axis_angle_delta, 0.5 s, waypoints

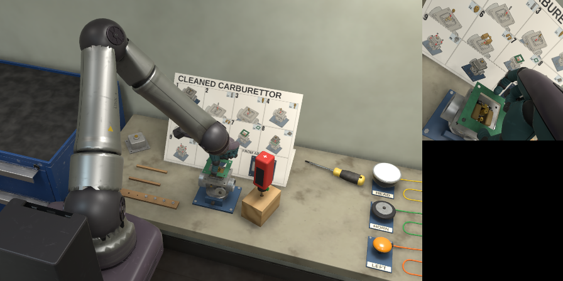R 518 -114 138, 0 2 -100, 100 -1 0, 39, tips 15 10 118, 15 84 119, 6 45 64, -10 41 58, -22 41 52. Base. Camera -445 -399 1097, 72 23 -65, 30 -95 0

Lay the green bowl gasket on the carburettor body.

position: -0.1 -0.2 -2.7; rotation: 0.75 -0.65 -0.05 0.5; gripper: 2.4; thumb: 0.0 0.4 0.0; index: 0.0 -0.5 0.0; middle: 0.0 0.0 0.0; ring: 0.0 0.0 0.1; little: 0.0 0.0 0.0
base: 0.0 0.0 0.0
